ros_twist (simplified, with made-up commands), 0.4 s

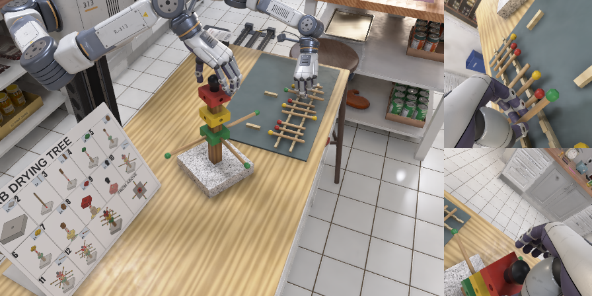R 673 -42 315, 0 0 -100, 93 36 0, 74, tips 15 2 124, 21 91 126, 4 91 126, -13 92 121, -28 93 108. L 678 392 49, 23 8 -97, -34 94 0, 3, tips 14 -38 124, 24 -56 125, 6 -57 125, -10 -40 59, -21 -40 53. Base. Camera 1229 -622 882, -48 52 -70, 73 68 1

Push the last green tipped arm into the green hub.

right_twist: {linear: {x: -0.003, y: -0.002, z: -0.002}, angular: {x: 0.00, y: 0.01, z: 1.18}}
right_gripper: {position: 0.074}
right_thumb: {thumb_x: 0.000, thumb_y: 0.000, thumb_z: 0.000}
right_index: {index_x: 0.000, index_y: 0.000, index_z: 0.000}
right_middle: {middle_x: 0.000, middle_y: 0.000, middle_z: 0.000}
right_ring: {ring_x: 0.000, ring_y: 0.000, ring_z: 0.000}
right_little: {little_x: 0.000, little_y: 0.000, little_z: 0.000}
left_twist: {linear: {x: -0.047, y: -0.152, z: 0.063}, angular: {x: 0.00, y: -0.03, z: -0.21}}
left_gripper: {position: 0.000}
left_thumb: {thumb_x: 0.000, thumb_y: 0.000, thumb_z: 0.000}
left_index: {index_x: 0.000, index_y: 0.000, index_z: 0.000}
left_middle: {middle_x: 0.000, middle_y: 0.000, middle_z: 0.000}
left_ring: {ring_x: -0.002, ring_y: -0.004, ring_z: -0.005}
left_little: {little_x: -0.001, little_y: -0.002, little_z: -0.004}
cmd_vel: {linear: {x: 0.000, y: 0.000}, angular: {z: 0.000}}
